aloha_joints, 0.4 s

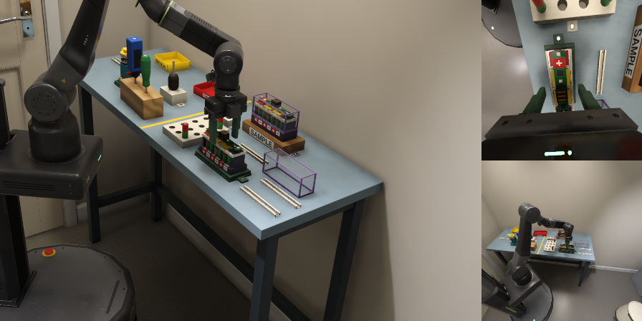R joints 0 35 83 0 63 51, 561 -63 92, 0 0 -100, 77 63 0, 64. Torso joints 414. Base. Camera 628 -1509 849, -1 87 -50, 100 5 7
[-0.004, 0.605, 1.444, 0.000, 1.096, 0.888, 0.58, 0.414, 0.000, 0.000, 0.000]

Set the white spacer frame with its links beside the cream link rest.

[-0.005, 0.627, 1.467, 0.000, 1.049, 0.888, 0.58, 0.414, 0.000, 0.000, 0.000]
